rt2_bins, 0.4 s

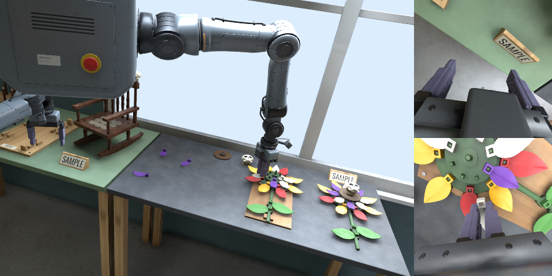R 122 -678 75, 0 0 -100, -97 -25 0, 13. L 250 170 123, 0 0 -100, 0 -100 0, 94. Base. Camera -874 -181 739, 87 -21 -45, -17 -98 13

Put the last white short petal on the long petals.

0 134 102 122 129 128 141 232 128 128 128 128 128 128 0 128 128 128
